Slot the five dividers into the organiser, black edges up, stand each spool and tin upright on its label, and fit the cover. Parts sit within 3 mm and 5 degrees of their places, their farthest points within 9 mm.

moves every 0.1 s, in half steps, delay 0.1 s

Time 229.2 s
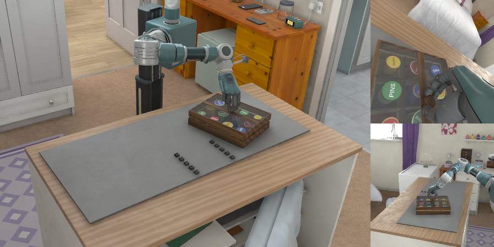C531 R552719641498600499534499406016t515531624i524561625m507563625r489543556l478542551e466661641

R498504504
R498506502
R500506502
R500506502
R500504504
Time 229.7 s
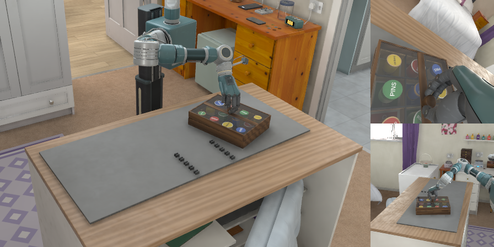C531 R552721641498600499534499406015t516531624i524561625m507563625r489543556l478542551e466662641

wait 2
Rt501511497i499496499m499494498
Rt500501500i500499500m500499500
Rt500499500i500501500m500501500
R500498502t500499500i500501500m500501500
R500488504t500498500i500502500m500502500
R500474504t500498500i500503500m500502500
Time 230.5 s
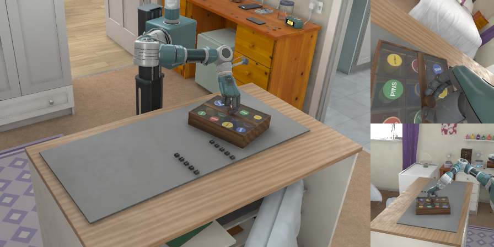C531 R552719641498600499534499406021t515529624i524564625m506566626r489543556l478542551e466662641

R500458502t500493500i500508500m500507500r500498502l500499502
R500448502r500498506l500499503
R500434502r500500505l501497504
R500428504r500500503l501499505
R500428504r500500502e498468512
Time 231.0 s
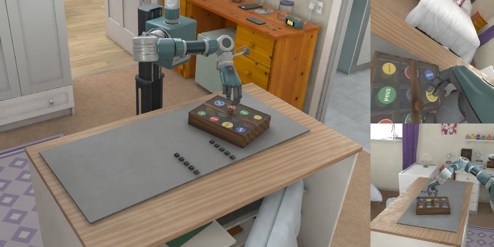C531 R552706641498600499534499406034t515522624i524571625m506572626r490541562l478539556e464657643

R500438504r500500502l500501503
R500448502i499500500r500500502l500500502
R500462502r500500502
R500478502r500500502
R500492504
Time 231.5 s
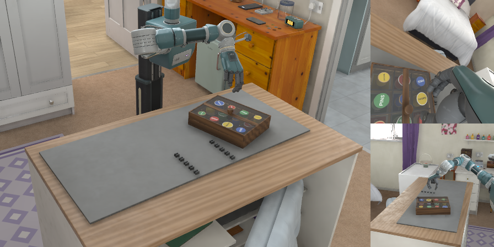C531 R552694641498600499534499406035t515522624i523571625m506572626r490541565l478539559e464652645

Rr500499501
R500498504500502500500
Rl501500500
R500500502500500500500
hold
hold
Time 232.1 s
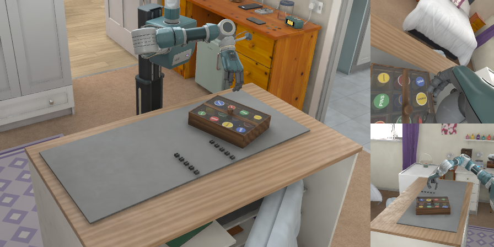C531 R552694641498600499534500406035t515522624i523571625m506572626r490540566l479539559e464652645

hold
hold
hold
hold
hold
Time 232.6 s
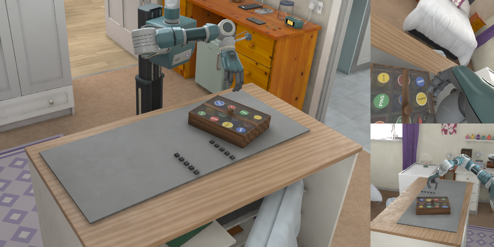C531 R552694641498600499534500406035t515522624i523571625m506572626r490540566l479539559e464652645

hold
hold
hold
hold
hold
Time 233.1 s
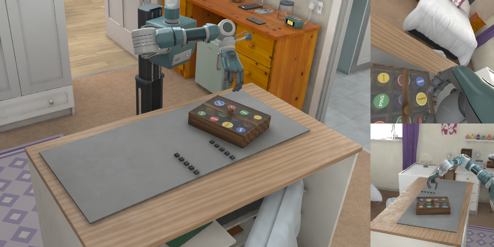C531 R552694641498600499534500406035t515522624i523571625m506572626r490540566l479539559e464652645

done
